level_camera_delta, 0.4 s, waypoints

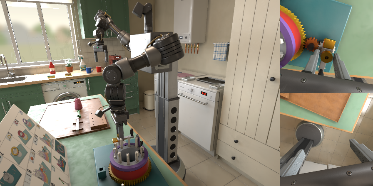R -320 135 1330, 0 100 0, -82 0 57, 110. L -106 403 638, 0 100 0, -36 0 93, 34. Base. Camera 482, -1 31 95, 100 4 0

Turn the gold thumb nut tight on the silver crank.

R500500500500500500500 L500500500499390500500 B500500500
